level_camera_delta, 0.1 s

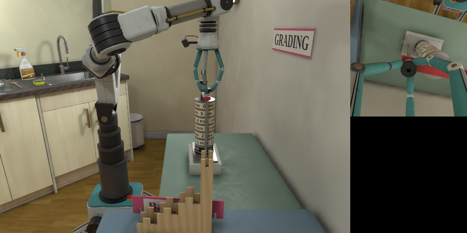R 113 220 937, 0 100 1, 31 -1 95, 24, tips 0 -18 198, 18 5 199, -14 12 198. Base. Camera 569, -1 33 95, 100 2 0

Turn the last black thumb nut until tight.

R500498501500522500485t500519494i466498488m518475489 B500500500
